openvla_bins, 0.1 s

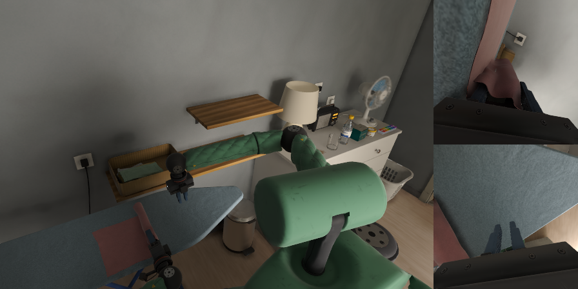R -154 247 1263, 5 82 58, 86 -33 39, 19. L -272 383 1146, -50 -47 72, -11 -79 -60, 56. Base. Camera 975, 4 -85 -53

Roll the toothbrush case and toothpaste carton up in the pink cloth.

128 128 128 128 128 128 43 127 128 128 134 134 119 118 128 128 128
